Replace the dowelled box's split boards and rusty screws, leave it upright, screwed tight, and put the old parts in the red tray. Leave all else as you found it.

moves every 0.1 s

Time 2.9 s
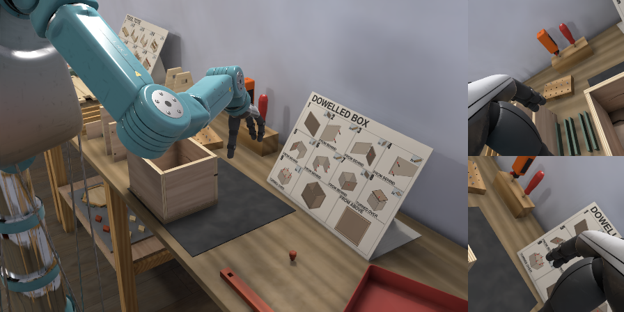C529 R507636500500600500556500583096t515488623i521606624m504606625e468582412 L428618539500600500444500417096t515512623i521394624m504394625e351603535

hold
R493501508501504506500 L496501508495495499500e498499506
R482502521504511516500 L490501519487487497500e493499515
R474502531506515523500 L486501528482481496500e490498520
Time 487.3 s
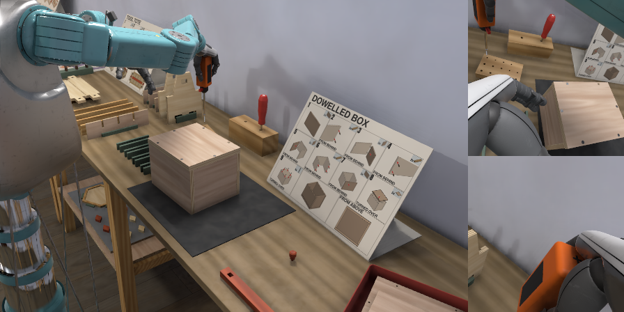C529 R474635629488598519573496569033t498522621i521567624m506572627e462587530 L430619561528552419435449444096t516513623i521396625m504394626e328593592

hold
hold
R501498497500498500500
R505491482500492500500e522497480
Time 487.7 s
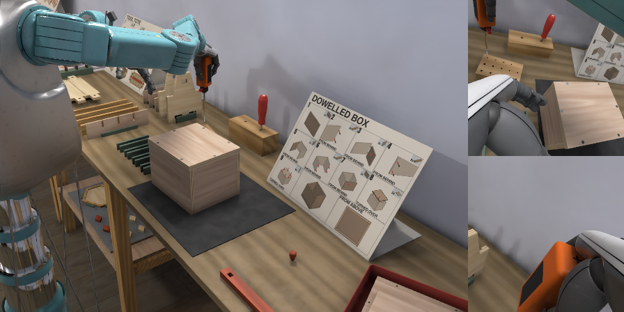C529 R474634628488598518571496570033t498522621i521567624m506572627e463587529 L430619561528552419435449444096t516513623i521396625m504394626e328593592

R509485465500485500500e537496461
R512481454500481500500e540495452
R511480453500480500500e534493451
R510480454499480500500
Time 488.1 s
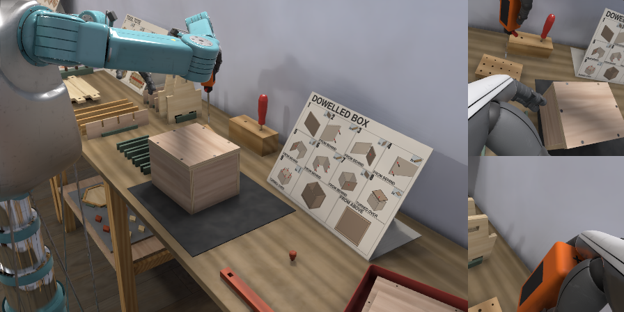C529 R479627610484598515550495586033t498522621i521567624m506572627e477585511 L430618561528552419435449444096t516513623i521396625m504394626e328593592

R510480455499480501500
R511480454499479501500
R512481454500479501500
R511481454500480500500
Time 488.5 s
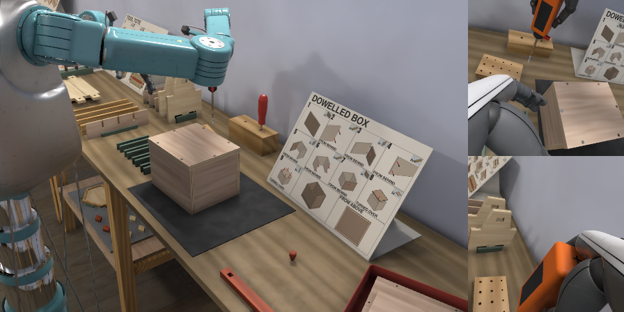C529 R483620591481598509523495597033t498522621i521567624m506572627e485581493 L430619561528552419435449444096t516513623i521396625m504394626e328593592

R511480455500480500500
R510480455499480501500
R511480454499480501500
R511480454499479500500
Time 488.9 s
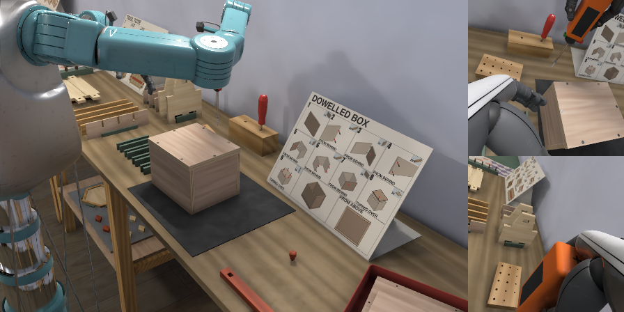C529 R488612572479598503495496600033t498522621i521567624m506572627e488577478 L430619561528552419435449444096t516513623i521396625m504394626e328593592

R511480454500479500500
R510481455500480501500
R510481455499480501500
R511482454499480500500
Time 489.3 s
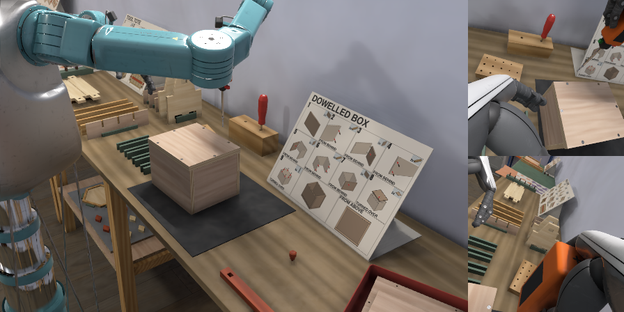C529 R492604553479598497467496594033t498522621i521567624m506572627e488573468 L430619561528552419435449444096t516513623i521396625m504394626e328593592

R511484454499480500500
R510492454499479501500
R510501457499481501500
R506506473500488500500
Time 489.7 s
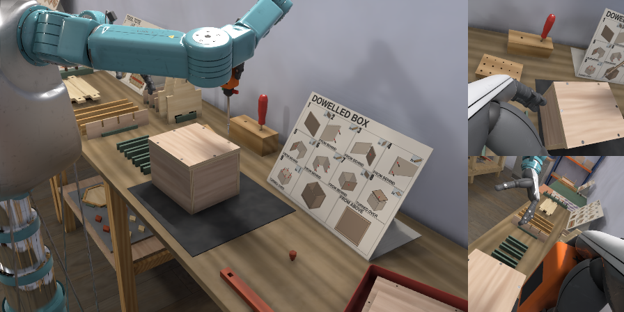C529 R496602535480598491443496582033t498522621i521567624m506572627e487570462 L430619561528552419435449444096t516513623i521396625m504394626e328593592

R502507489500495500500
R500505498
R500502500
R500500501499500500500
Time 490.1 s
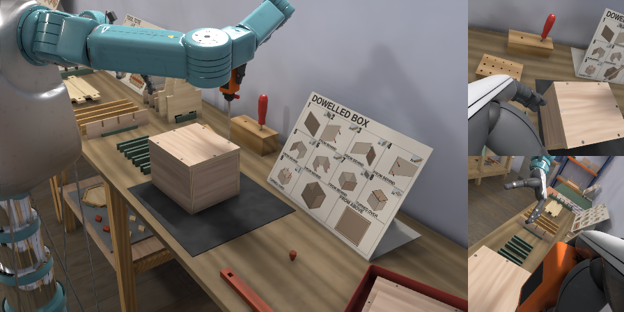C529 R496604534480598491441496581033t498522621i521567624m506572627e487570460 L430619561528552419435449444096t516513623i521396625m504394626e328593592

hold
R500499500
hold
hold
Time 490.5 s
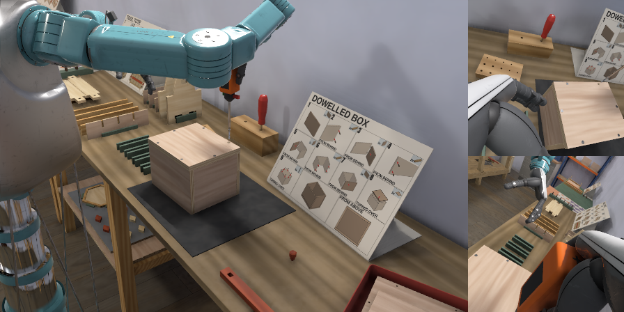C529 R496604534480598490441496581033t498522621i521567624m506572627e487570461 L430619561528552419435449444096t516513623i521396625m504394626e328593592

hold
hold
hold
hold
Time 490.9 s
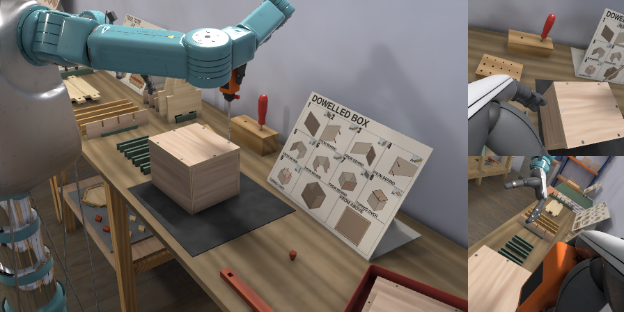C529 R496605534480598490441496581033t498522621i521567624m506572627e487570461 L430619561528552419435449444096t516513623i521396625m504394626e328593592

hold
hold
hold
hold
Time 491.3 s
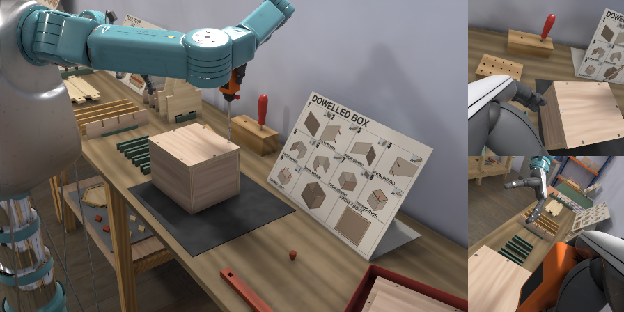C529 R496605534480598490441496581033t498522621i521567624m506572627e487570461 L430619561528552419435449444096t516513623i521396625m504394626e328593592

Rt511534491i500483494m499482494
hold
hold
hold
hold
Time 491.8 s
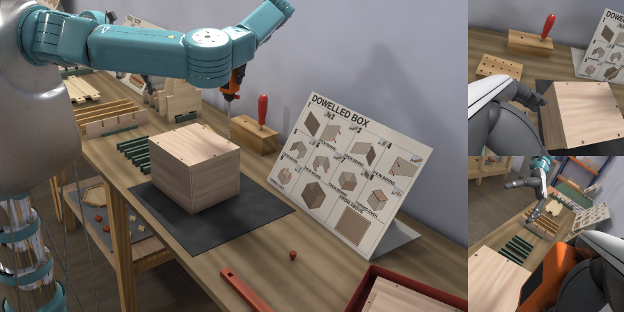C529 R496605534480598490441496581033t497522622i522567624m506572627e487570461 L430619561528552419435449444096t516513623i521396625m504394626e328593592

hold
hold
hold
hold
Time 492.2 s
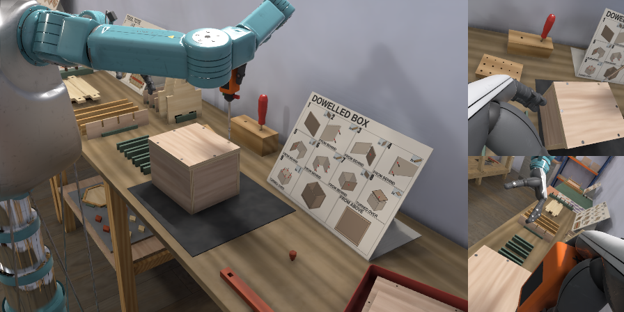C529 R496605534480598490441496581033t497522622i522567624m506572627e487570461 L430619561528552419435449444096t516513623i521396625m504394626e328593592

hold
hold
hold
hold
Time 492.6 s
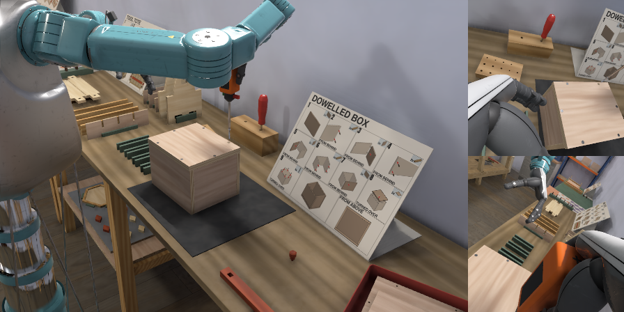C529 R496605534480598490441496581033t497522622i522567624m506572627e487570461 L430619561528552419435449444096t516513623i521396625m504394626e328593592

hold
hold
hold
hold
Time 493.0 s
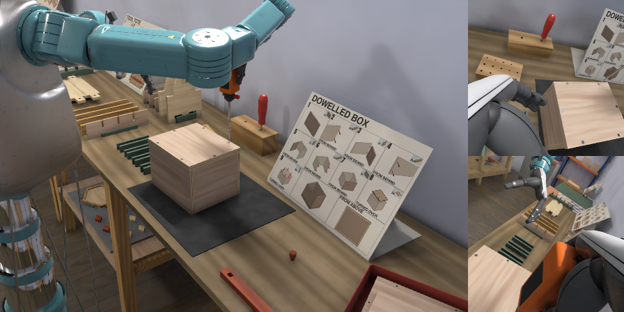C529 R496605534480598490441496581033t497522622i522567624m506572627e487570461 L430619561528552419435449444096t516513623i521396625m504394626e328593592

hold
hold
hold
hold
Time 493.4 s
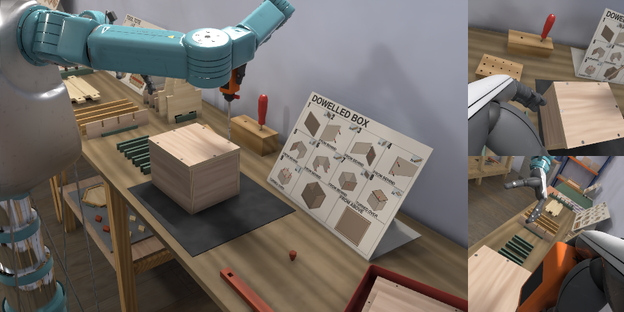C529 R496605534480598490441496581033t497522622i522567624m506572627e487570461 L430619561528552419435449444096t516513623i521396625m504394626e328593592

hold
hold
hold
hold
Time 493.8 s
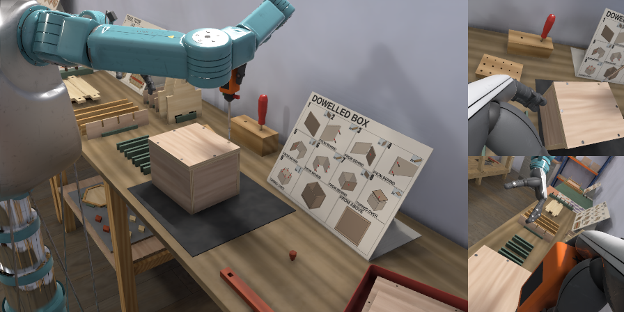C529 R496605534480598490441496581033t497522622i522567624m506572627e487570461 L430619561528552419435449444096t516513623i521396625m504394626e328593592

hold
hold
hold
hold
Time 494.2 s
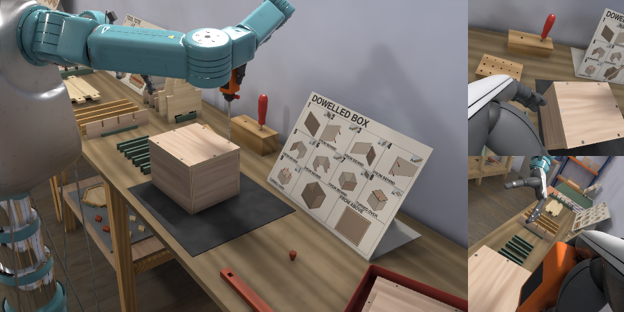C529 R496605534480598490441496581033t497522622i522567624m506572627e487570461 L430619561528552419435449444096t516513623i521396625m504394626e328593592

hold
hold
hold
hold
hold
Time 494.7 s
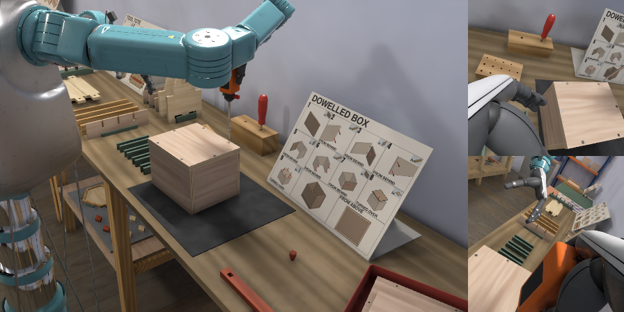C529 R496605534480598490441496581033t497522622i522567624m506572627e487570461 L430619561528552419435449444096t516513623i521396625m504394626e328593592

hold
hold
hold
hold
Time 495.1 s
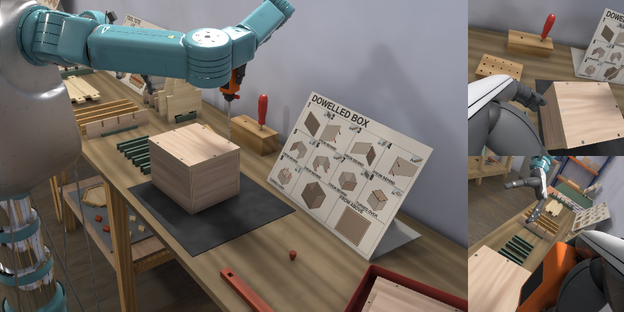C529 R496605534480598490441496581033t497522622i522567624m506572627e487570461 L430619561528552419435449444096t516513623i521396625m504394626e328593592

hold
hold
hold
hold
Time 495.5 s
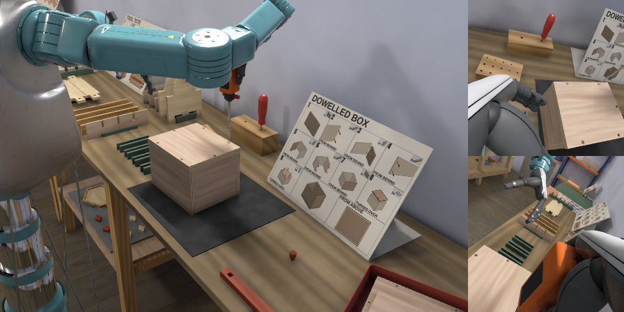C529 R496605534480598490441496581033t497522622i522567624m506572627e487570461 L430619561528552419435449444096t516513623i521396625m504394626e328593592

hold
hold
hold
hold
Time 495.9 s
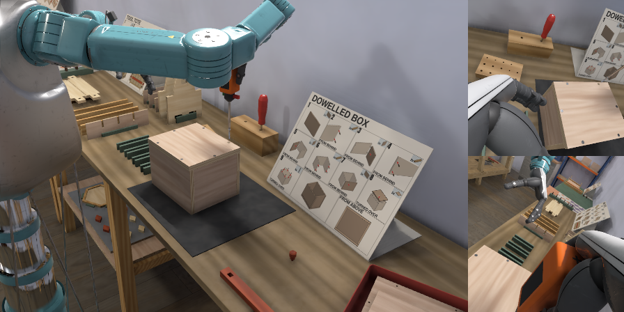C529 R496605534480598490441496581033t497522622i522567624m506572627e487570461 L430619561528552419435449444096t516513623i521396625m504394626e328593592

hold
Rt513534491
hold
hold
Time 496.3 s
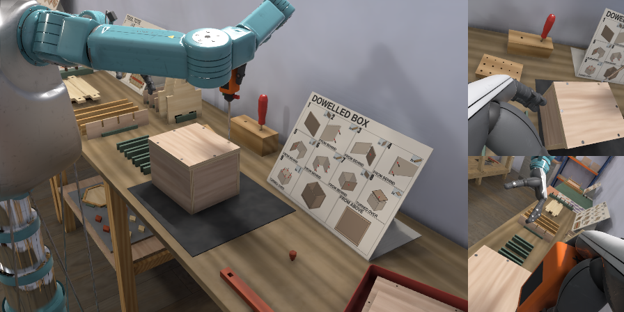C529 R496605534480598490441496581033t498522622i522567624m506572627e487570461 L430619561528552419435449444096t516513623i521396625m504394626e328593592

hold
hold
hold
hold
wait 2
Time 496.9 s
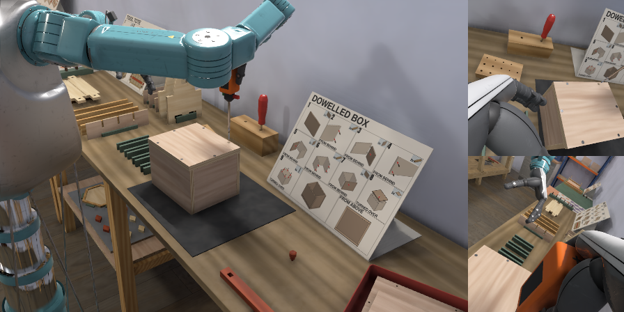C529 R496605534480598490441496581033t498522622i522567624m506572627e487570461 L430619561528552419435449444096t516513623i521396625m504394626e328593592

hold
hold
hold
hold
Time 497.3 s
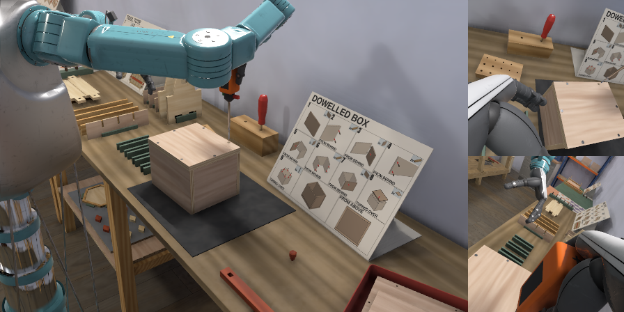C529 R496605534480598490441496581033t498522622i522567624m506572627e487570461 L430619561528552419435449444096t516513623i521396625m504394626e328593592

hold
hold
hold
hold
hold
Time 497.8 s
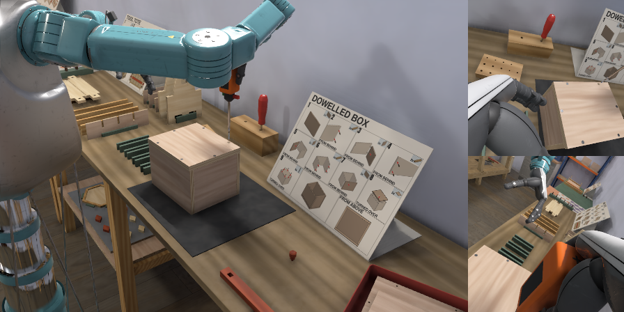C529 R496605534480598490441496581033t498522622i522567624m506572627e487570461 L430619561528552419435449444096t516513623i521396625m504394626e328593592

hold
hold
hold
hold
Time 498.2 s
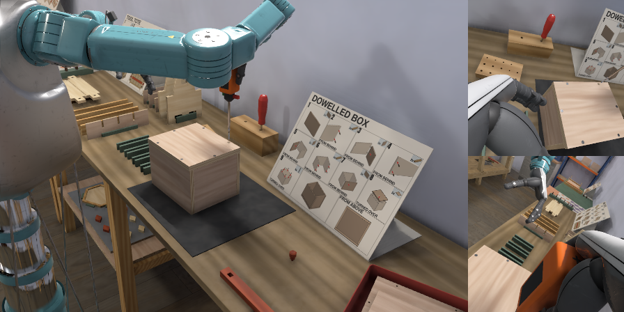C529 R496605534480598490441496581033t498522622i522567624m506572627e487570461 L430619561528552419435449444096t516513623i521396625m504394626e328593592

Rt511534490
hold
hold
hold
